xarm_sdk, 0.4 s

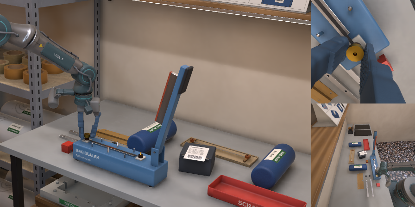R 435 -294 95, 1 1 -100, -39 92 0, 23. Base. Camera -1103 -1044 854, 90 27 -34, 31 -95 4
arm.set_servo_cartesian([434.8, -294.0, 94.6, 179.9, 0.6, -157.4])
arm.set_gripper_position(218)
base.move(0.0, 0.0, 0.0)

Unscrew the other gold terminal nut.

arm.set_servo_cartesian([428.1, -301.8, 95.2, 179.9, -0.1, -104.1])
arm.set_gripper_position(0)
